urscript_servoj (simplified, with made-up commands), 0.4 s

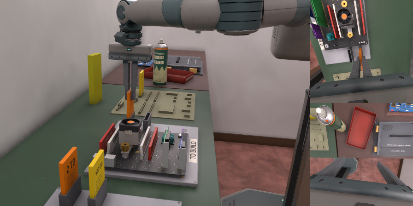R joints 103 59 -86 125 -76 99 -113, 474 -297 270, 0 0 -100, 0 -100 0, 128. L joints 85 66 -89 96 -93 87 -52, 583 480 117, 0 0 -100, 99 13 0, 8. Torso joints 784. Base. Camera 266 1342 411, 25 -91 -33, -96 -27 3
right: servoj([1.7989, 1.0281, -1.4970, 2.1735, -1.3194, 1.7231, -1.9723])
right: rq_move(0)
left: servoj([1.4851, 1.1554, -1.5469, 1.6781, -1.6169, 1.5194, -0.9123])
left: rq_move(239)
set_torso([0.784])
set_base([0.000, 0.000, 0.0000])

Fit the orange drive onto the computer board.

right: servoj([1.7989, 1.0258, -1.4974, 2.1705, -1.3194, 1.7236, -1.9729])
left: servoj([1.4392, 1.1522, -1.5572, 1.6679, -1.6357, 1.4668, -0.9182])
left: rq_move(254)
set_base([0.000, 0.000, -0.0001])
